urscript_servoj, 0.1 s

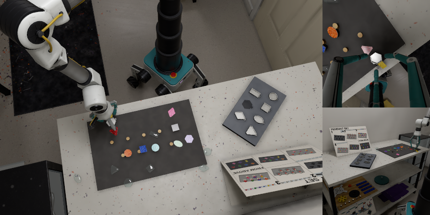R joints -6 105 -74 117 40 -15 -109, 146 -581 45, 0 0 -100, -96 27 0, 60, tips 0 -37 200, 31 18 199, -32 18 199. Torso joints 532. Base. Camera 544 -661 1242, -21 22 -95, 74 67 -1
servoj([-0.0961, 1.8296, -1.2984, 2.0343, 0.6922, -0.2658, -1.8981])
rq_move(168)
set_thumb([0.000, -0.037, 0.200])
set_index([0.031, 0.018, 0.199])
set_middle([-0.032, 0.018, 0.199])
set_torso([0.532])
set_base([0.000, 0.000, 0.0000])

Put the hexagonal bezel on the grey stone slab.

servoj([-0.1040, 1.7875, -1.2916, 2.0001, 0.6802, -0.2735, -1.9034])
set_thumb([0.000, -0.036, 0.200])
set_middle([-0.031, 0.018, 0.199])
set_base([0.000, 0.000, 0.0002])
